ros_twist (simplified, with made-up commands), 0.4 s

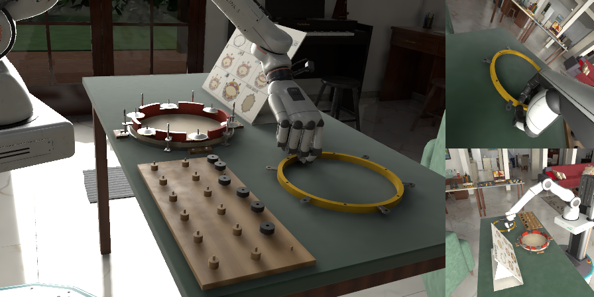R 647 -316 -2, 0 -1 -100, -25 -97 1, 0, tips 24 52 154, 26 78 157, 9 62 94, -14 58 84, -30 58 76. Base. Camera -146 -936 426, 61 69 -38, 76 -64 6

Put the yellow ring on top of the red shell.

twist: {linear: {x: 0.000, y: -0.001, z: 0.035}, angular: {x: -0.26, y: 0.07, z: -0.01}}
gripper: {position: 0.000}
thumb: {thumb_x: 0.000, thumb_y: 0.000, thumb_z: 0.000}
index: {index_x: 0.000, index_y: 0.000, index_z: 0.000}
middle: {middle_x: 0.000, middle_y: 0.001, middle_z: -0.008}
ring: {ring_x: -0.003, ring_y: 0.005, ring_z: -0.007}
little: {little_x: -0.002, little_y: 0.003, little_z: -0.007}
cmd_vel: {linear: {x: 0.000, y: 0.000}, angular: {z: 0.000}}
